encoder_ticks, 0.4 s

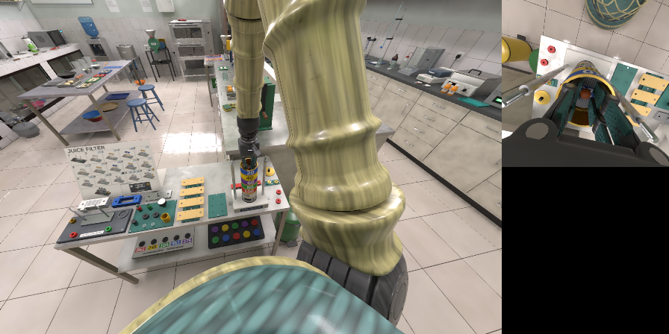R joints 150 5 -22 128 16 -24 -7, 536 -408 272, -1 0 -100, 50 87 0, 22. Torso joints 711. Base. Head -41 44. Camera 112 -54 803, 55 -47 -69, -65 -76 0
3758,2106,1796,3508,2234,1779,1970,22,711,0,0,2048,1585,2549

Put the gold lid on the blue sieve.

3772,2098,1792,3508,2232,1763,1972,22,711,0,0,2048,1585,2549
